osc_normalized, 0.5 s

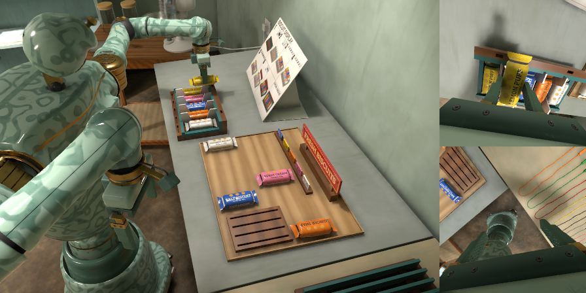R 370 -244 314, 0 0 -100, 0 -100 0, 110. L 298 588 135, 2 -1 -100, 37 -93 1, 41. Base. Camera 611 -602 838, -16 73 -66, 98 18 -3

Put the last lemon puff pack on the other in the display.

[-0.002, 0.001, 0.001, 0.000, 0.000, 0.000, -1.00, -0.375, 0.230, -0.061, 0.000, 0.000, 0.000, 0.28, 0.000, 0.000, 0.000]
